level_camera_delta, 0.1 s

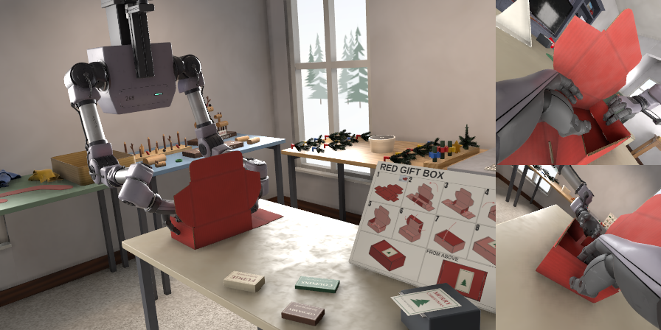R -269 559 1504, 22 97 11, 80 -24 55, 17, tips 16 33 122, 22 65 124, 5 65 124, -12 43 54, -28 40 51. L -107 530 1623, -82 18 -54, -53 10 84, 45, tips 15 -16 125, 23 -77 126, 5 -77 125, -11 -40 66, -27 -38 60. Base. Camera 1366, -2 23 97, 100 9 0

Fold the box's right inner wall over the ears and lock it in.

R499513503503500503485t500507498i500496499m500498499r500499503l500500500 L499504502501500501499t498499499i500500500m500501500r500500500l500501500
